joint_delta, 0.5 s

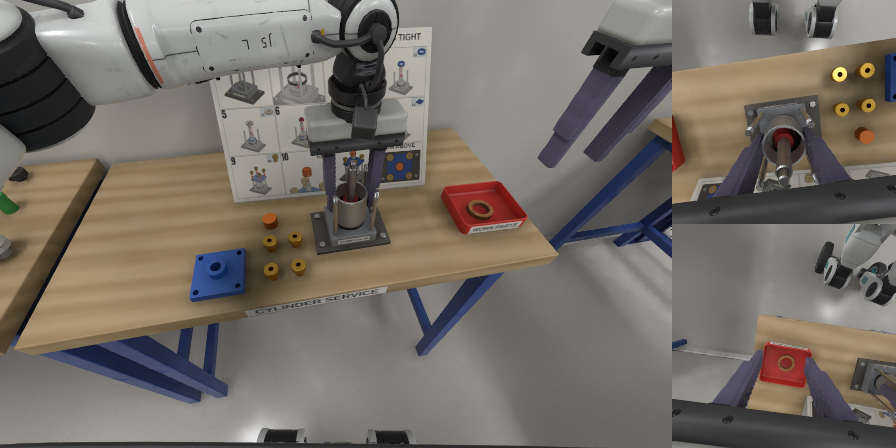R joints 123 54 -105 91 -70 102 -154, 463 -322 199, 0 0 -100, -19 98 0, 62. L joints 100 5 -94 74 -80 90 -100, 484 -22 82, 0 0 -100, -19 98 0, 56. Torso joints 280. Base. Head 0 50. Camera 146 1 424, 64 1 -77, 1 -100 0

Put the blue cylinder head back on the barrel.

L499500499500499500500518 B500500500
